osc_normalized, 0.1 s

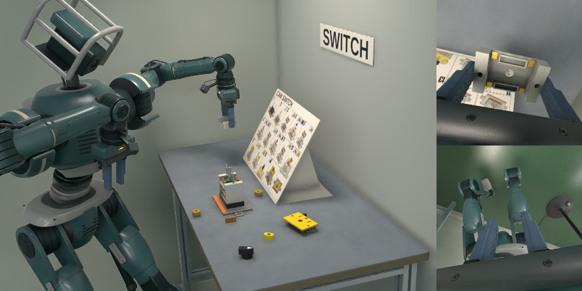R 276 -120 1022, -17 -1 -99, 0 -100 1, 33. L 179 548 978, 0 1 -100, -74 67 1, 88. Base. Camera 1269 -997 1586, -56 75 -35, 82 57 -7

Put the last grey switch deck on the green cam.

[0.000, 0.000, 0.000, 0.000, 0.000, 0.000, 0.39, 0.092, -0.137, -0.002, 0.000, 0.000, 0.000, -0.42, 0.000, 0.000, 0.000]
